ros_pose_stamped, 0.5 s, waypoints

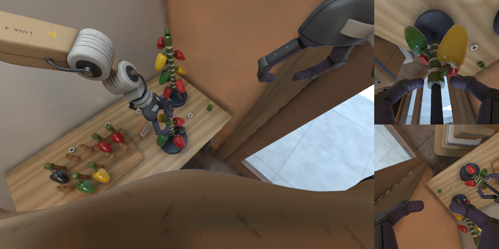R 266 -200 1238, 16 1 -99, -4 100 0, 39, tips 0 -28 130, 0 28 130. L 321 47 974, -8 -41 -91, 97 -23 1, 39, tips 0 28 130, 0 -28 130. Base. Camera 80 -4 1435, 45 -3 -89, -6 -100 0
right_pose: {position: {x: 0.2656, y: -0.1997, z: 1.2378}, orientation: {x: -0.019, y: 0.997, z: 0.001, w: 0.080}}
right_gripper: {position: 0.0391}
right_thumb: {thumb_x: 0.0000, thumb_y: -0.0281, thumb_z: 0.1300}
right_index: {index_x: 0.0000, index_y: 0.0276, index_z: 0.1304}
left_pose: {position: {x: 0.3207, y: 0.0474, z: 0.9741}, orientation: {x: 0.766, y: 0.607, z: -0.162, w: 0.136}}
left_gripper: {position: 0.0395}
left_thumb: {thumb_x: 0.0000, thumb_y: 0.0284, thumb_z: 0.1298}
left_index: {index_x: 0.0000, index_y: -0.0277, index_z: 0.1303}
base: {forward: 0.0000, left: 0.0000, turn_left: 0.000}

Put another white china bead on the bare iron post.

right_pose: {position: {x: 0.2657, y: -0.2000, z: 1.2378}, orientation: {x: -0.019, y: 0.997, z: 0.001, w: 0.080}}
right_gripper: {position: 0.0396}
right_index: {index_x: 0.0000, index_y: 0.0277, index_z: 0.1303}
left_pose: {position: {x: 0.3327, y: 0.0795, z: 0.9965}, orientation: {x: 0.743, y: 0.632, z: -0.163, w: 0.148}}
left_gripper: {position: 0.0393}
left_thumb: {thumb_x: 0.0000, thumb_y: 0.0291, thumb_z: 0.1299}
left_index: {index_x: 0.0000, index_y: -0.0276, index_z: 0.1303}
